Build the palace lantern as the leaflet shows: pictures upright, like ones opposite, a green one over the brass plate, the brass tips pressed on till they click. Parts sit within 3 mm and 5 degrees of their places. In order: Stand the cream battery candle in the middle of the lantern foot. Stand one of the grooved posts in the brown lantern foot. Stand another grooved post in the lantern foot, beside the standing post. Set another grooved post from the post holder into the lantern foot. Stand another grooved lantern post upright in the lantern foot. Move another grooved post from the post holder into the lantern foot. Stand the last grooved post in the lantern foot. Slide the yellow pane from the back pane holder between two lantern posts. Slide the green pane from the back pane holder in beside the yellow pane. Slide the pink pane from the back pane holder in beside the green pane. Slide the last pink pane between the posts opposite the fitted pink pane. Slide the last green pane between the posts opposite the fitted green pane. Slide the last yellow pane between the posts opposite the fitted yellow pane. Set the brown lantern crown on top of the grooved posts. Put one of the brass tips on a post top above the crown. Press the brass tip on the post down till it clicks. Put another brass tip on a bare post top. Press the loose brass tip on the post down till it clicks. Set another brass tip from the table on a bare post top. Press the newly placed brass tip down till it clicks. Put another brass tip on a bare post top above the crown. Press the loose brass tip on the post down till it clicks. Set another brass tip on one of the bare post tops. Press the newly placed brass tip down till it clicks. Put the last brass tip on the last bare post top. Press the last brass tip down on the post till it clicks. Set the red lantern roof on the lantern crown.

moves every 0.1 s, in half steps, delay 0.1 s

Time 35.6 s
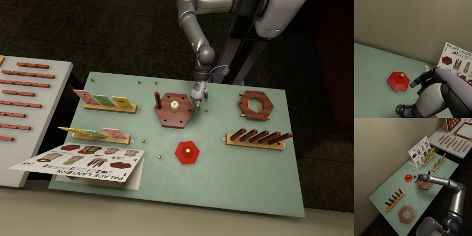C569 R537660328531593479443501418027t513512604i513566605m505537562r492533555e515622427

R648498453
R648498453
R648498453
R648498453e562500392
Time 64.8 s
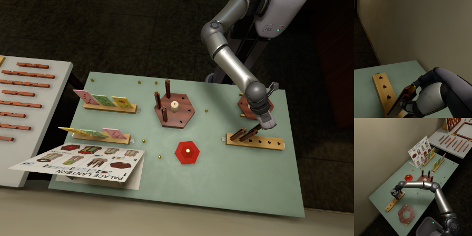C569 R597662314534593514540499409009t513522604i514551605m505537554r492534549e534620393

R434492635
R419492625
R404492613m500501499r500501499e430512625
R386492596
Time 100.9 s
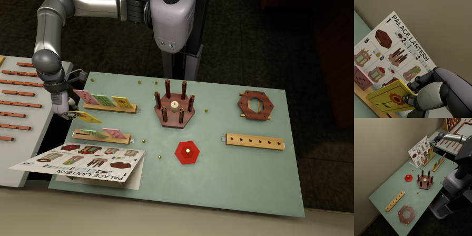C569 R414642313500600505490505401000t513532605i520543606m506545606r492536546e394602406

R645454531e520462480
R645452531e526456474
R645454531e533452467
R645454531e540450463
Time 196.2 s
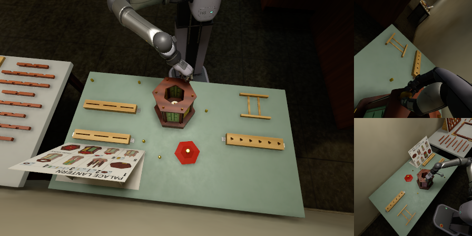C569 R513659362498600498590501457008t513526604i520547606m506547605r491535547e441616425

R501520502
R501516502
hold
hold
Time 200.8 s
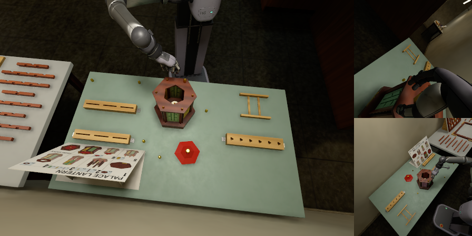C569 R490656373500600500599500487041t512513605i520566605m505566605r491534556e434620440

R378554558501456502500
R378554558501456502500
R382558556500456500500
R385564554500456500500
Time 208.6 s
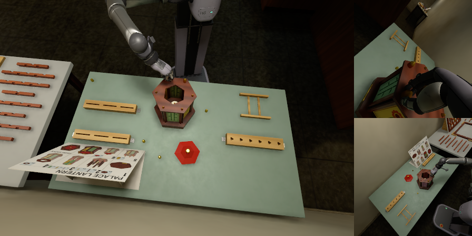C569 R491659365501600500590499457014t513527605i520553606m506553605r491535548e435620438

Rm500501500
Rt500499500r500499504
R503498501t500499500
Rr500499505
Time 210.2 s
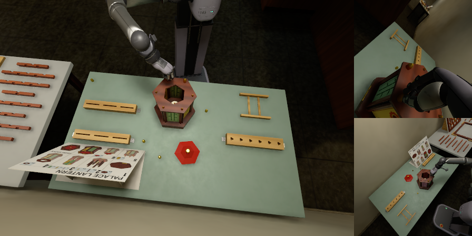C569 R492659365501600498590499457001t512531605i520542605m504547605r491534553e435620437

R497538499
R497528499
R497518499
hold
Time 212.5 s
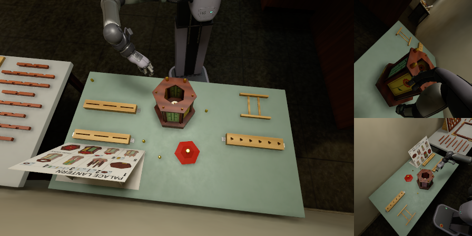C569 R461660373500600500590500457041t513512605i520566605m505565606r491534555e431625454

R386552533500512500500
R406542527501526502500
R426532521501538502500
R440526517501546502500
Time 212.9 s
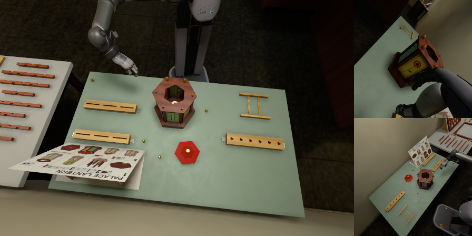C569 R443668377500600500587500450041t513512605i520566605m505565606r491534555e430626461

R448524514500550500500
R450522515500552500500
R450522515500552500500
R450522515500552500500
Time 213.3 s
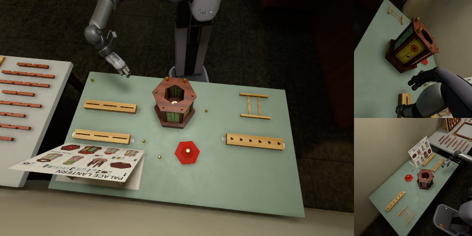C569 R434672380500600500570500429041t513512605i520566605m505565606r491534555e431628468

R449522513498552501500
R449522513501552502500
R449522513501552502500
R449522513500552500500
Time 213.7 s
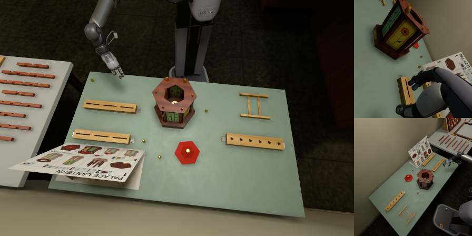C569 R426675382500600500547500412041t513512605i520566605m505565606r491534555e431628473

R449522513500552500500
R449522513498552501500
R449522513500552500500
R450522515500552500500
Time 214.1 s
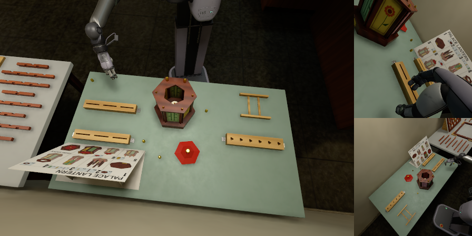C569 R418679384500600500521500402041t513512605i520566605m505565606r491534555e432628477

R452522514500552500500
R450522515501552502500
R449522513499552503500
R449522513498552501500
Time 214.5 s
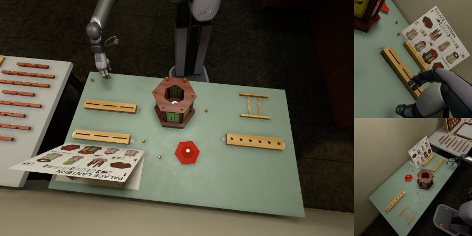C569 R409683387500600500489500401041t513512605i520566605m505565606r491534555e432626479

R451522512498552501500
R449522513500552500500
R449522513500552500500
R449522513500552500500
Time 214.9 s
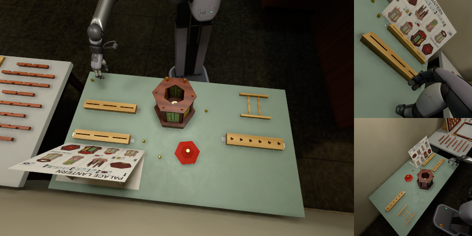C569 R401686389500600500465500406041t513512605i520566605m505565606r491534555e432625479

R449522513500552500500
R449522513500552500500
R449522513500552500500
R451522512501552502500
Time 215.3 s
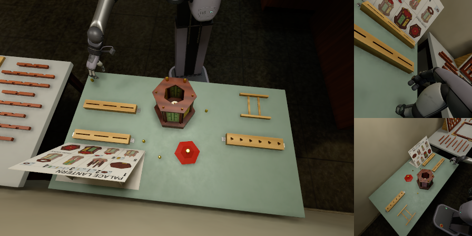C569 R393690391500600500440500420041t513512605i520566605m505565606r491534555e432624477

R449522513501552502500
R451520512498552501500
R449522513498552501500
R449520513498554501500
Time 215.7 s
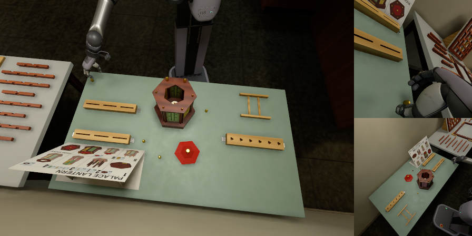C569 R384694393500600499418500442041t513512605i520566605m505565606r491534555e431625473

R449522513501554502500
R449520513500552500500
R451522512500552500500
R455526512500550500500
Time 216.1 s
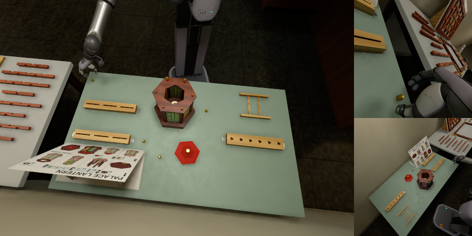C569 R377698395500600500406500465041t513512605i520566605m505565606r491534555e430626466

R463530509500546500500
R475530506501538502500
R488526503501526502500
R497518502
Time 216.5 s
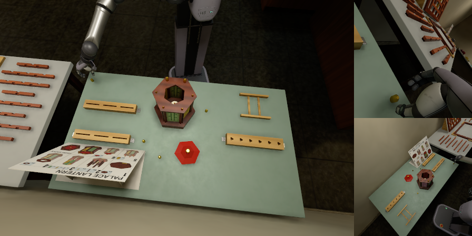C569 R371702397500600500401500488041t513512605i520566605m505565606r491534555e431626458

hold
R503502501500502500500
hold
hold
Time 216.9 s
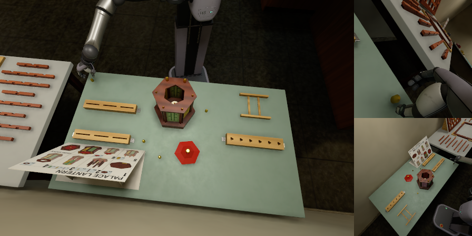C569 R370704397500600500400500493041t513512605i520566605m505565606r491534555e431626456

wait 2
R503508501t500506500i500496500m500495500
R503520501t500507500i500495500m500494500
R503532501501502502500t500507500i500495500m500494500
R503540501t500506500i500495500m500494500
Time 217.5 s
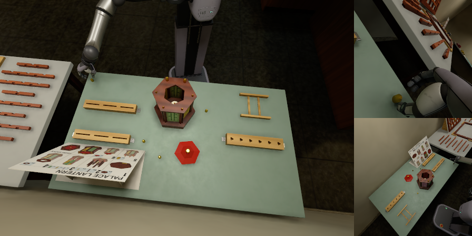C569 R371707397500600500400500493030t513518605i520561605m505560606r491534555e431626455

R502538499t500506500i500495500m500494500
R502532499t500506500i500494500m500494500
R502520499t500506500i500494500m500494500
Rt500506500i500494500m500494500
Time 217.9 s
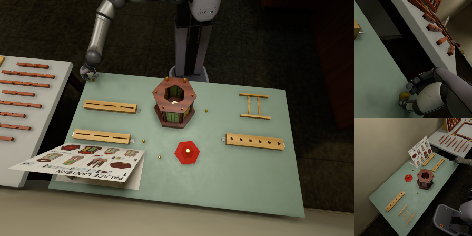C569 R370713397499600500400499493014t513526605i520553606m505552606r491534555e432627450

R503502501t500506500i500494500m500494500
Rt500501499i500494499m500499499
Ri500495500
Rt500510497i500498499m500495498
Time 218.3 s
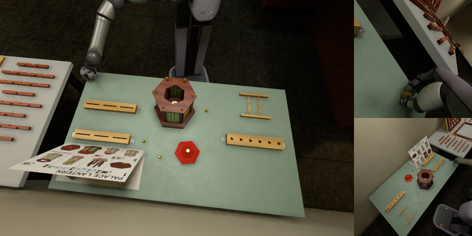C569 R370713397499600500400499493011t513526605i520549606m505550605r491534555e432627450

Rt501516496i499497498m500493498r500500498
Ri499497498
Rt501513496i499495498m499493497r500500498
R503496501r500500498
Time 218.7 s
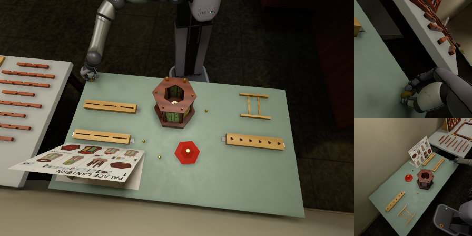C569 R371713397499600500400499493009t513529605i520550605m506550606r491534553e432627450

R503484501r500500498
R504468500
R520450494r500500498
R541438486
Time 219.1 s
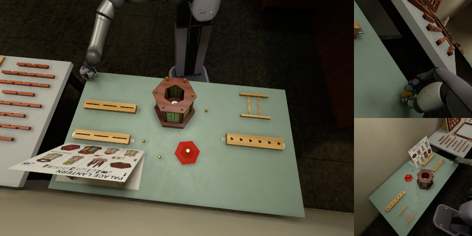C569 R371710397500600500400500493009t513529605i520550605m505550606r491534551e431627453

R574434474r500500498
R601434464
R620436457t501513496i498494498m500492497r500501498
R627438454t501514495i498493498m500491496r500501498
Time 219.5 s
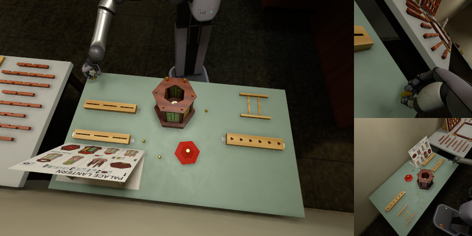C569 R384700392499600500400499493009t513529605i520550605m505550606r491535549e430626460

R630440455t501516495i498492498
R632442454r500501499
R632442454r500501499
R632442454t501516494i499493497
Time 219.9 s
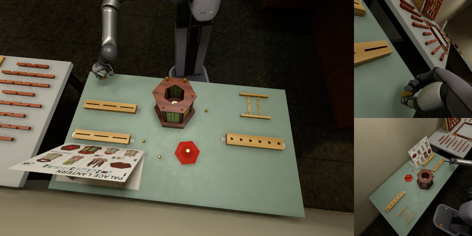C569 R407690384499600500400499493008t513529605i520549606m505550606r491536547e430626460

R632442454
R630442455500498500500
R632442454500494500500
R632440454500486500500t500511496i499495498m500492497
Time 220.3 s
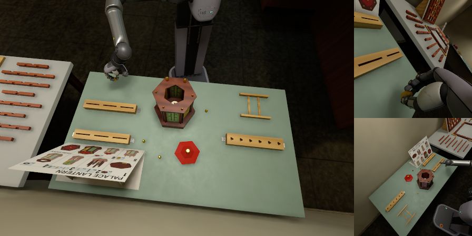C569 R425682377499600500400499493008t513529605i520549605m505550606r491536547e431625452

R632440454502476499500
R630442455502464499500
R630442455500458500500m499493497
R631442457500454500500
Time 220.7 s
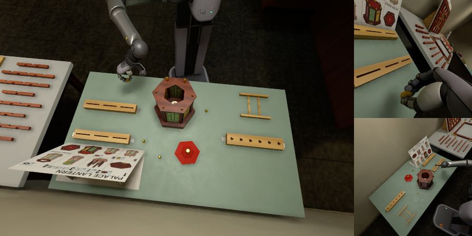C569 R447672369499600500403499474009t513528605i520549605m506550606r491536547e433623443

R633442456500452500500
R633442456500452500500
R632442454500452500500e533478429
R630442455500452500500e539478428
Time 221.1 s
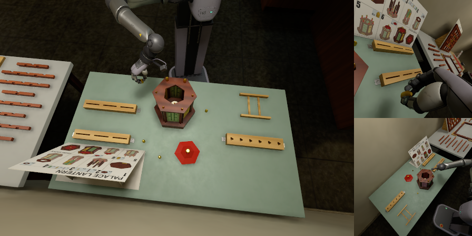C569 R465664363499600499412499453009t513528605i520549605m505550606r491536547e437619432

R630442455498452501500
R631442457498452501500
R633440456498452501500
R633440456500452500500
